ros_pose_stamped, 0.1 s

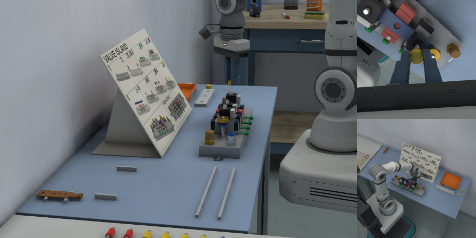R 377 -57 143, -1 0 -100, 83 -55 0, 19. Camera -178 1516 566, 40 -86 -31, -91 -41 -2
pose: {position: {x: 0.3773, y: -0.0567, z: 0.1427}, orientation: {x: -0.881, y: -0.473, z: 0.004, w: 0.000}}
gripper: {position: 0.0189}

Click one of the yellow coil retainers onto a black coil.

pose: {position: {x: 0.3772, y: -0.0568, z: 0.1345}, orientation: {x: -0.881, y: -0.473, z: -0.002, w: 0.001}}
gripper: {position: 0.0000}
